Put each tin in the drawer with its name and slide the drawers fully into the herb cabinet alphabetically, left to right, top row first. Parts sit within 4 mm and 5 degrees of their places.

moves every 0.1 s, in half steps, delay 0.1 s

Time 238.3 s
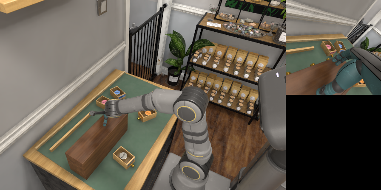C543 R470692421477597501502500600070t513498605i517581605m503581606e544608365

B500444501
R498500499 B500453500
B500463500
B500475500
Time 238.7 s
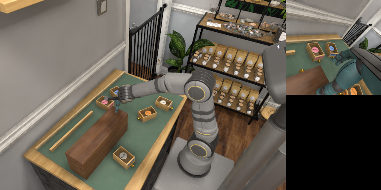C543 R480692442477597500502500600070t513498605i517581605m503581606e554608386

B500488500
hold
hold
hold
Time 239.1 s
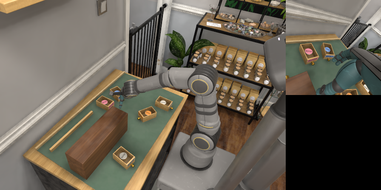C543 R483692448477597500502500600070t513498605i517581605m503581606e557608392

hold
R499506516500494500500
R499516531500488500500
R506530554499476502500
